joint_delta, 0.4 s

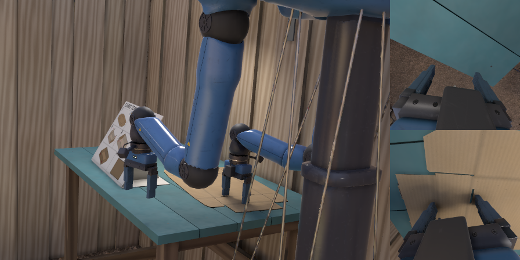R joints -14 6 93 0 -99 -85, 464 -120 15, 0 -1 -100, 99 16 0, 94. L joints 6 4 107 0 -111 -76, 447 253 76, 0 0 -100, -94 -34 0, 94. Torso joints 717. Base. Camera -868 797 527, 86 -48 -17, -47 -88 7

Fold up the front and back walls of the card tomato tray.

R561533501503472308500 L407551421509522744500 B500500500
